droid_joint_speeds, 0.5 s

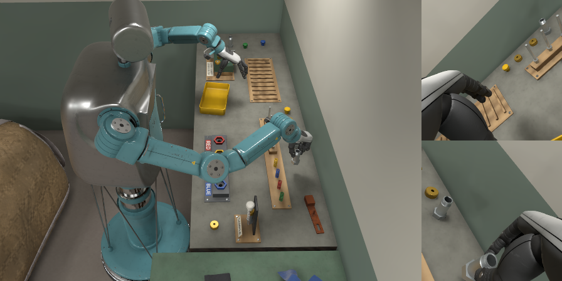R joints 66 3 -45 57 32 -67 13, 662 -39 110, -1 1 -100, 92 39 0, 9, tips 15 28 124, 16 60 126, 7 44 65. L joints 3 67 9 129 54 -76 32, 429 380 168, 0 0 -100, -100 0 0, 96, tips 15 12 123, 21 -106 124, 4 -106 125. Torso joints 304. Base. Camera 338 -998 1139, 0 71 -71, 100 -1 -1

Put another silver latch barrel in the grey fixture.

[-0.25, 0.08, -0.14, 0.92, -0.08, -0.51, 0.49, 1.00, 0.000, 0.000, 0.000, 0.000, 0.000, 0.000, 0.000, 0.002, -0.003, 0.00, 0.00, 0.00, 0.00, 0.00, 0.00, 0.00, 0.00, 0.000, 0.000, 0.000, 0.000, 0.000, 0.000, 0.000, 0.000, 0.000, 0.001, 0.000, 0.000, 0.000]
